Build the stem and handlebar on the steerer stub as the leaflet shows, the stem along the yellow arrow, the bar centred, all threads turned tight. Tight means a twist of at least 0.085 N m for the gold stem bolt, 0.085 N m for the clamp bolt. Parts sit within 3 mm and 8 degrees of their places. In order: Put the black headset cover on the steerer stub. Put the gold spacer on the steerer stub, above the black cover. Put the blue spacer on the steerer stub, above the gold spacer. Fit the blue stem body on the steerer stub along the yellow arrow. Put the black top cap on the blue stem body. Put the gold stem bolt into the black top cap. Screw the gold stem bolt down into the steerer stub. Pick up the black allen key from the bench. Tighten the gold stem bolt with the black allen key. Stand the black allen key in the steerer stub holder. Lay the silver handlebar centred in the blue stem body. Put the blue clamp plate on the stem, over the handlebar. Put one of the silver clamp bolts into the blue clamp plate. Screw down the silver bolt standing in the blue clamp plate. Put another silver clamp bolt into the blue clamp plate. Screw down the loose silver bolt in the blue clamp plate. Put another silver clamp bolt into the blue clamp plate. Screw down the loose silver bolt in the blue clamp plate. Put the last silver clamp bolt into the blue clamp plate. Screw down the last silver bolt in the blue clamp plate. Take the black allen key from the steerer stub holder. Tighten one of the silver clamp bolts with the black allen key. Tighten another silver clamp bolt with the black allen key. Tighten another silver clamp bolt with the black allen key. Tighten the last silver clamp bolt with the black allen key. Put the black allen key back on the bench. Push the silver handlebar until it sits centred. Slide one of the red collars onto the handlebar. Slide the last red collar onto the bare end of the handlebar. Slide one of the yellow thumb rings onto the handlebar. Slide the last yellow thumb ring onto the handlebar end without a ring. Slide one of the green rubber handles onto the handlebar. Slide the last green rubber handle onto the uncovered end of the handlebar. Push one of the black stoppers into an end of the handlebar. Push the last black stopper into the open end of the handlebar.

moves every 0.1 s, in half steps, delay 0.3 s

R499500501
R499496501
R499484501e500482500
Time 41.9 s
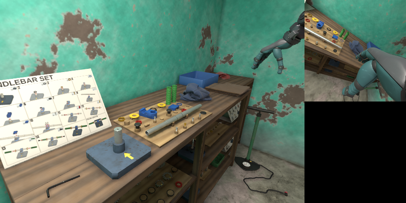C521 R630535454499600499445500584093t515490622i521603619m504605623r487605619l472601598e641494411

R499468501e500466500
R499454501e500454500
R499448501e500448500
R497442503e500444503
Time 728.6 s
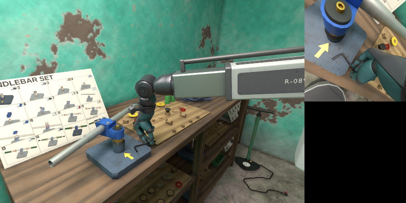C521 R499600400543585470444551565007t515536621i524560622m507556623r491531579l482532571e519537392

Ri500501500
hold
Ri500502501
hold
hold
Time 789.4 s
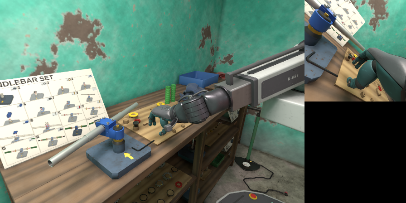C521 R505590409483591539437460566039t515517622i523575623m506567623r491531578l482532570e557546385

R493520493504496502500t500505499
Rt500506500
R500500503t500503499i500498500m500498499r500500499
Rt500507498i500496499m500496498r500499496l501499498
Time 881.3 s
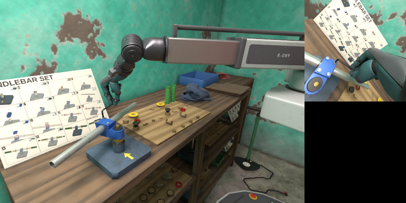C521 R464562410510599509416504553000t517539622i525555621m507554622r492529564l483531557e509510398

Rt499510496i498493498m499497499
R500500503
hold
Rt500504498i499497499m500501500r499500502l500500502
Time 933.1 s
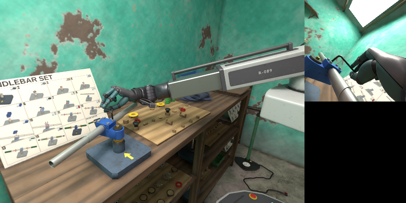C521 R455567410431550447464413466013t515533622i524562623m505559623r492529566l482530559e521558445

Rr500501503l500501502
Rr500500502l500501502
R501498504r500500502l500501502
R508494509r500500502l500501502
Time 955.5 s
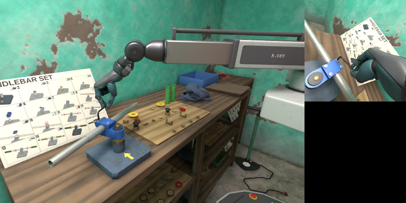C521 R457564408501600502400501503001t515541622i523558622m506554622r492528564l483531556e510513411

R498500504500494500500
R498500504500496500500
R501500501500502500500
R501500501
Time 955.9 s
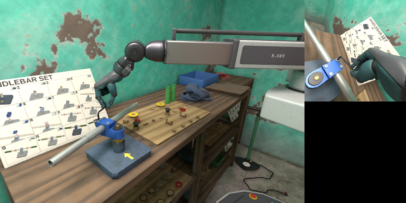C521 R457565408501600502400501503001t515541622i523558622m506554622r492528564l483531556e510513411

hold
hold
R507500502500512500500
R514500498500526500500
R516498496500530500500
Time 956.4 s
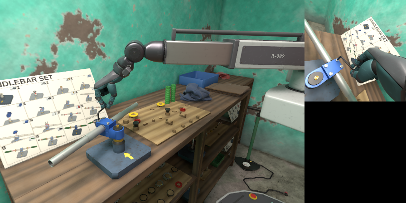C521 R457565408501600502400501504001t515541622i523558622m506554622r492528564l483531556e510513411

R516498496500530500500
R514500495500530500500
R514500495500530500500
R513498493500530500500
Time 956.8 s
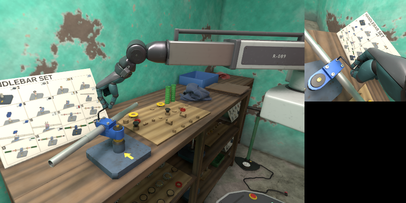C521 R460565407501600502402501522001t515541622i523558622m506554622r492528564l483531556e513513405

R512498492500530500500
R512500492501530499500
R512500492501528499500
R510500490500528500500
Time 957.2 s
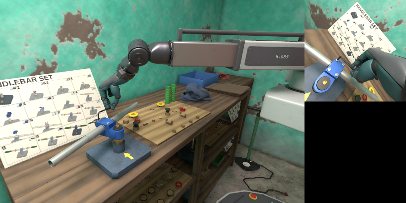C521 R463565405501600501410501544001t515541622i523558622m506554622r492528564l483531556e514513398

R510500490500530500500
R509498489500530500500
R509500489499530499500
R507500488499530499500
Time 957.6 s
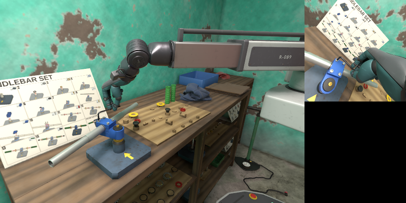C521 R465565403502600502422500563001t515541622i523558622m506554622r492528564l483531556e513514391

R507500488501528499500
R506500486501528499500
R506500486500530500500
R503500486499530499500
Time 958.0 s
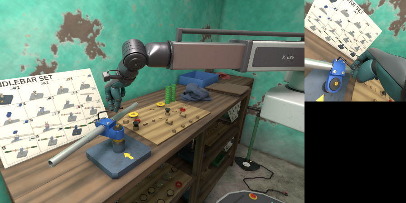C521 R467565400502600501439501579001t515541622i523558622m506554622r492528564l483531556e510514385

R502500487499530499500
R502500487499530499500
R502500484500528500500
R501500483500528500500t500511496i499496499
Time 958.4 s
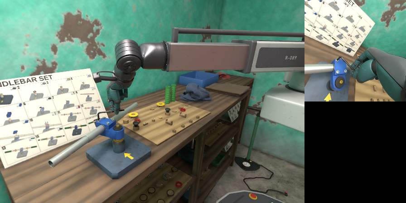C521 R468565396503600501458500591001t514541622i523558622m506554622r492528564l483531556e506513378

R499500484499530499500
R498500486499530499500
R498500486499528499500
R495500486499528499500
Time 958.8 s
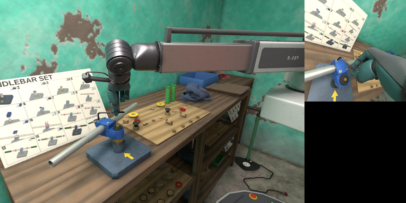C521 R469565393503600501480500598001t514541622i523558622m506555622r492528564l483531556e500513373

R495500486499530499500
R493502484499530499500
R493502487500526500500
R495500491500516500500
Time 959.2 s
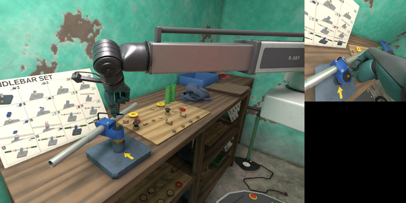C521 R468565390503600500502500600001t514541622i523558622m506555622r492528564l483531556e493513369

R496500498499506499500
hold
hold
R500500506499490499500
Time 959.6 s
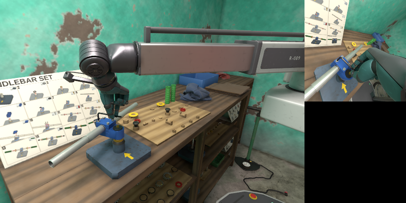C521 R468565387503600500518499598001t514541622i523558622m506555622r492528564l483531556e489513367

R501500510499480499500
R501500513499478501500
R502500514499478501500
R502498514500478500500t501512495
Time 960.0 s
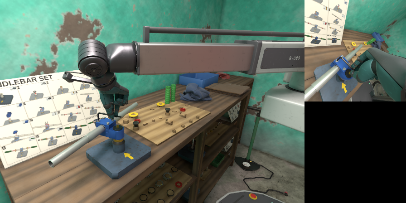C521 R468565388504600500514499599001t514540622i523558622m506554622r492528564l483531556e490513368

R501498513500480500500
R501498510500484500500
R501498507499490501500
R500498503499502501500
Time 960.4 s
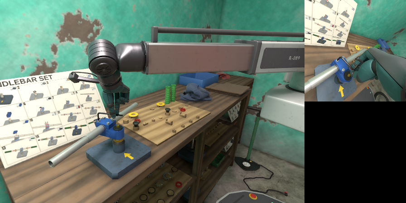C521 R468564390504600500500500600001t515540622i523558622m506554622r492528564l483531556e494513369

R499496499500510500500
R500496500500502500500
R501498507500494500500
R503498506500498500500
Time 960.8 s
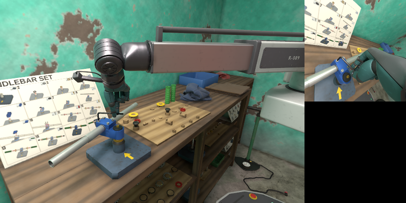C521 R468564390503600500495500600001t515540622i523558622m506554622r492528564l483531556e496513370

R500496500500504500500
hold
R500496503500500500500
hold
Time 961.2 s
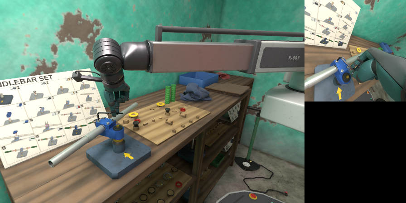C521 R468564391504600500494500600001t515540622i523558622m506554622r492528564l483531556e496512370

R501498504
hold
hold
R500494503
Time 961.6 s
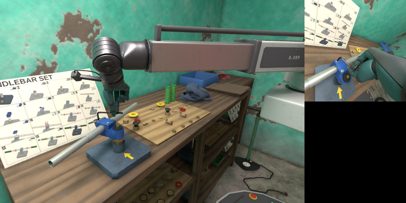C521 R468563390504600501495500600001t515540622i523558622m506554622r492528564l483531556e496512370

R500488503
R500486503
R501488501
R501492501
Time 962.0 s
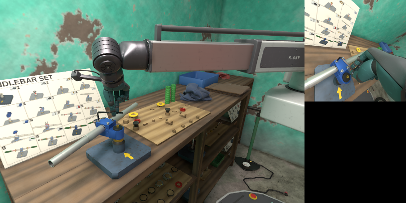C521 R468563390504600501495500600001t515540622i523558622m506554622r492528564l483531556e496511370

Rt499513495m499492496
hold
hold
R501488504
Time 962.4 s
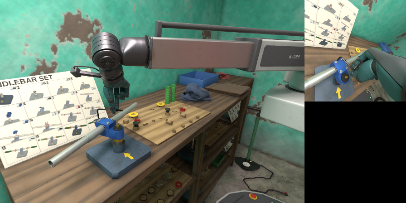C521 R468561390504600501495500600001t515540622i523558622m506554622r492528564l483531556e496510370

R501476504
R500472503
R500472503
R500472503
R500474503
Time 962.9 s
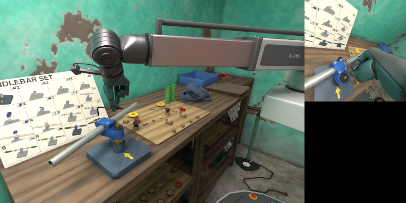C521 R468557390504600500495500600001t515540622i523558622m505554622r492528564l483531556e496506370

R500484503
hold
hold
hold
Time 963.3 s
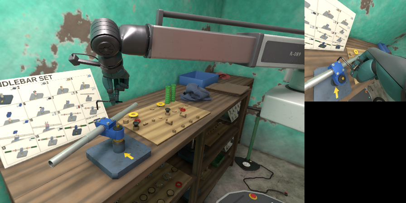C521 R468552390504600500495500600001t515540622i523558622m505554622r492528564l483531556e496502370

B499503500
B497507500
B495512500
B493517500
B491522500
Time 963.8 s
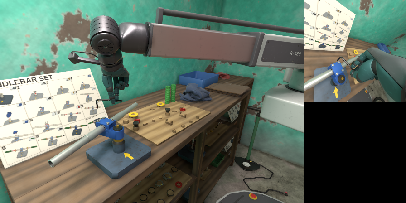C521 R468552390504600500495500600001t515540622i523558622m505554622r492528564l483531556e495502369

Rt498512495i500496499 B489526501
B487530501
B485533500
B484537500
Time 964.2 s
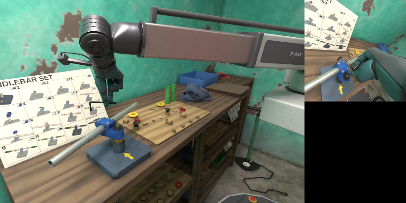C521 R462552382504600500495500600001t515540622i523558622m505554622r492528564l483531556e489502360

B483540501
B482542501
B481543500
B481544500
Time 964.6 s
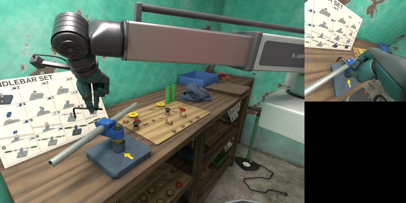C521 R454552368504600501495500600001t514540622i523558622m505554622r492528564l483531556e480502345

B481545501
B481545501
B481544500
B482543500
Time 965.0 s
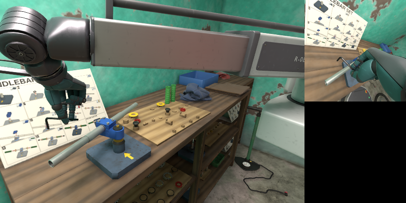C521 R442552350504600501494500600001t514540622i523558622m505554622r492528564l483531556e469502328

B482541501
R501498504 B483538501
B485536500
B486533500
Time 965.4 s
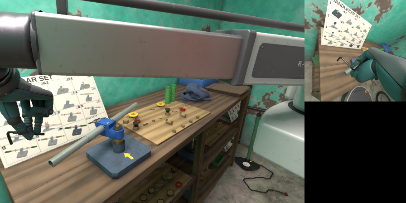C521 R431552332504600501494500600001t514540622i523558622m505554622r492528564l483531556e458502310

B488528500
B490524500
B491520501
B493515501
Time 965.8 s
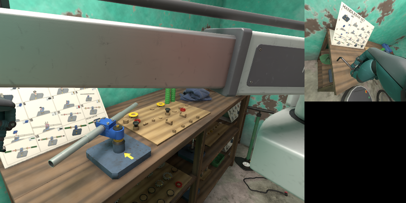C521 R422552318504600501494500600001t514540622i523558622m505554622r492528564l483531556e449502297

B496510500
B498505500
hold
hold
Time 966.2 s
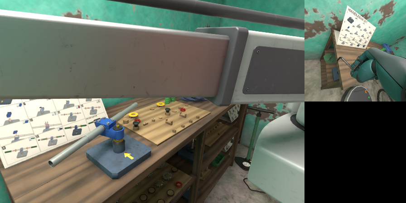C521 R418552311504600501494500600001t514540622i523558622m505554622r492528564l483531556e446502291

hold
hold
R502506520493496493500
R504512537486492485500
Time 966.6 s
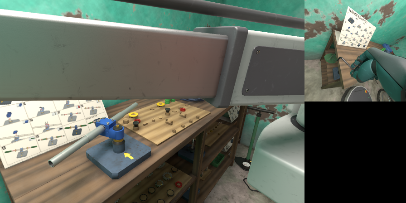C521 R417552310504600501494500600001t514540622i523558622m505554622r492528564l483531556e445502290

R504516548481490482500
R505518550478488482500
R507520554478488482500
R507520554479486484500
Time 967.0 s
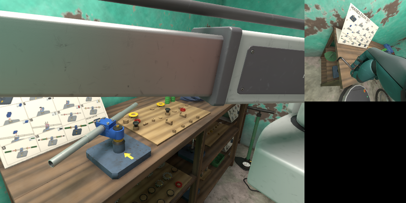C521 R418554314511599494490507599001t514540622i523558622m505554622r492528564l483531556e443502299

R507520554476486486500
R507520554475486488500
R507520554476486489500
R507520554476486489500
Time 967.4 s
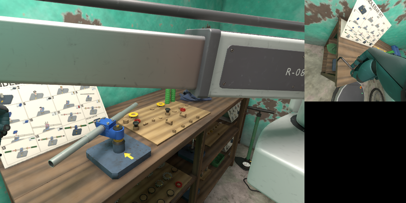C521 R419558324523595481483523596001t514540622i523558622m505554622r492528564l483531556e441503312

R508522555475486491500
R507522557473486495500
R507522557473486498500
R509522557473486498500
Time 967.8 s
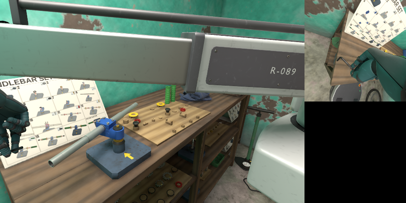C521 R421563336535587465476544586001t514540622i523558622m505554622r492528564l483531556e439507334

R509522557475486499500
R509524557474486502500
R509524557473486503500
R509522557473486506500
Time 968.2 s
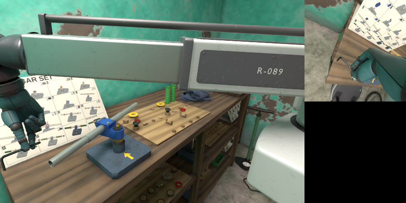C521 R423568347542577453468561572001t514540622i523558622m505554622r492528564l483531556e440511353

R509522557474488510500
R509524557474488510500
R510522551477488511500
R508518544483490511500i499495499m500493497
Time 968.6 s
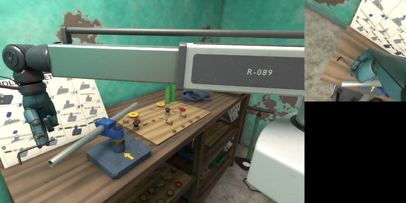C521 R425573359545568442459573554001t514540622i523558622m505554622r492528564l483531556e443517372

R506510527490496507500
hold
hold
hold
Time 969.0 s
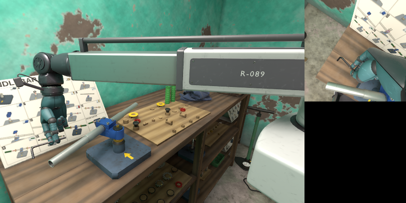C521 R427577368545562436449577539001t514540622i523558622m505554622r492528564l483531556e446523386

hold
R504514496
R510530490501502499500
R513536488
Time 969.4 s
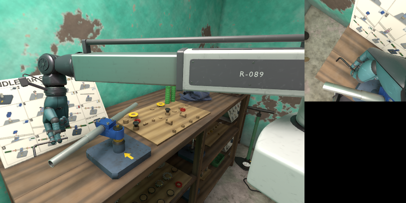C521 R427577369544562435449577539001t514540622i523557622m505555623r492528564l483531556e446523386

R513538488501502499500
R510536488501502499500
R510536488501502499500
R513536488
